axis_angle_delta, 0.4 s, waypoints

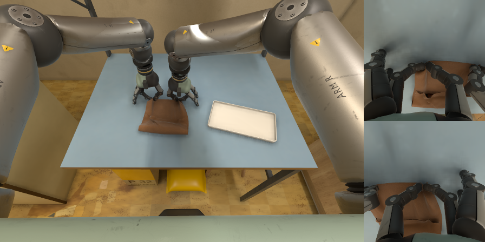R 638 5 16, 14 1 -99, -5 -100 -2, 0, tips 0 -13 143, 23 78 145, 0 4 142, -23 82 143. L 646 131 15, -5 -3 -100, -4 -100 3, 0, tips 0 11 142, 23 -83 143, 0 -5 142, -23 -79 145. Base. Camera 126 -1 576, 57 -1 -82, -1 -100 0

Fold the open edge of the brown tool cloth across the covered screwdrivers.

right position: -0.4 -0.4 0.8; rotation: 0.52 0.65 -0.55 0.9; thumb: 0.0 2.3 -1.2; index: 0.0 -0.1 0.0; middle: 0.0 -2.6 -1.7; ring: 0.0 -0.4 0.2
left position: -0.5 0.4 0.9; rotation: -0.71 0.70 -0.11 0.7; gripper: 0.1; thumb: 0.0 -2.1 -1.1; index: 0.0 0.3 0.1; middle: 0.0 2.6 -1.6; ring: 0.0 0.1 0.0
base: 0.0 0.0 0.0
